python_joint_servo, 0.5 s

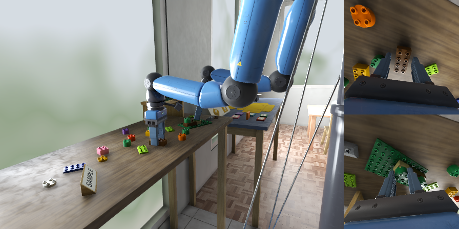R joints -14 3 101 4 -90 -17, 490 -98 956, 21 13 -97, -52 85 0, 31. L joints 2 4 96 0 -100 17, 462 228 930, 0 0 -100, -32 95 0, 50. Torso joints 828. Base. Camera -88 787 1198, 63 -75 -21, -77 -64 -4
right.servo_j([-0.240, 0.053, 1.761, 0.073, -1.574, -0.296])
right.gripper.move(0.031)
left.servo_j([0.034, 0.073, 1.677, 0.004, -1.753, 0.294])
left.gripper.move(0.050)
torso.move(0.828)
base.move(0.000, 0.000, 0.000)

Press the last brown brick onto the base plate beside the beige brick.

right.servo_j([-0.239, 0.053, 1.765, 0.074, -1.579, -0.297])
right.gripper.move(0.043)
left.servo_j([0.034, 0.075, 1.678, 0.004, -1.755, 0.294])
left.gripper.move(0.000)
